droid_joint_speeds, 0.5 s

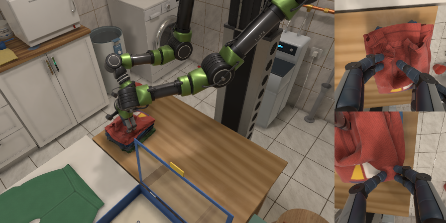R joints 22 3 97 48 -111 78, 470 -272 87, 8 13 -99, 4 -99 -12, 15, tips 0 -16 146, 12 15 147, -12 15 147. L joints -33 36 52 41 -73 105, 567 -184 101, 0 -5 -100, -18 -98 5, 25, tips 0 22 145, 12 -21 146, -12 -21 146. Torso joints 709. Base. Camera 955 486 909, -49 -52 -70, -68 73 -5

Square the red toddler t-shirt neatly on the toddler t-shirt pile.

[0.00, 0.00, 0.00, 0.00, 0.00, 0.00, 0.88, 0.000, -0.001, 0.000, 0.000, 0.000, 0.000, 0.000, -0.001, -0.002, 0.00, 0.00, 0.00, 0.00, 0.00, 0.00, 0.96, 0.000, -0.017, -0.005, 0.000, 0.014, -0.002, 0.000, 0.014, -0.003, 0.000, 0.000, 0.000, 0.000]
